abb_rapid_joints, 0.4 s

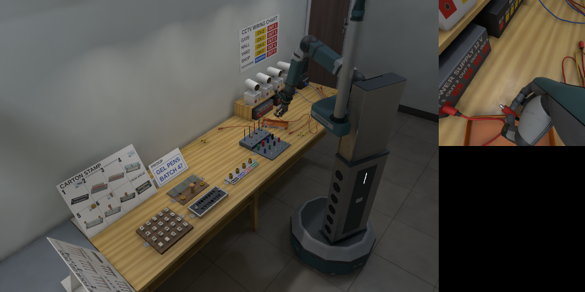R joints -13 63 103 -2 95, 559 149 47, 12 64 -76, 27 -75 -60, 1, tips 17 34 106, 19 55 108, 7 45 62. Torso joints 778. Base. Camera -1110 1182 1243, 76 -27 -59, -38 -92 -6
MoveAbsJ [-13.0,62.7,103.4,-1.5,94.7], vmax, fine, tool0;
g_MoveTo 0.8;
Set_thumb [16.7,34.5,106.4];
Set_index [19.0,55.2,107.8];
Set_middle [6.5,45.4,62.2];
Set_torso [777.9];
Set_base [0.0,0.0,0.0];

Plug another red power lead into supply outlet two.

MoveAbsJ [-13.4,63.8,101.0,-0.2,95.0], vmax, fine, tool0;
g_MoveTo 0.0;
Set_thumb [18.3,45.8,102.0];
Set_index [21.6,42.2,97.8];
Set_middle [6.5,45.4,62.3];
